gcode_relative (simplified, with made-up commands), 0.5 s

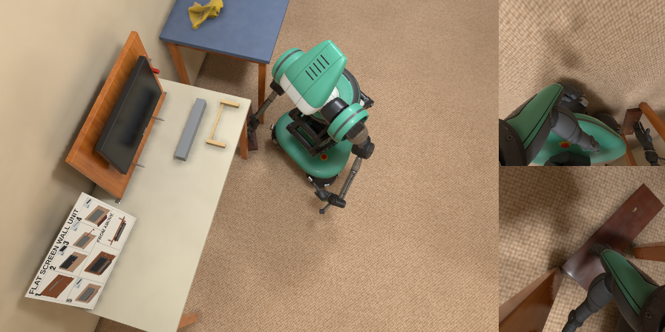R 339 -310 108, 37 54 -76, -19 -75 -63, 96, tips 15 -36 107, 21 130 107, 4 130 108, -12 131 104, -31 125 83. L 272 263 279, -6 -96 -27, 10 -27 96, 96, tips 15 12 123, 21 -106 124, 4 -106 125, -13 -106 122, -28 -104 102. Base. Camera 955 518 2302, -21 -29 -93, -78 63 -2

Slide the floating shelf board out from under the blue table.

T1 G91 G1 X-1.1 Y-18.0 Z-5.4 A-3.0 B0.4 C6.6 S96.0
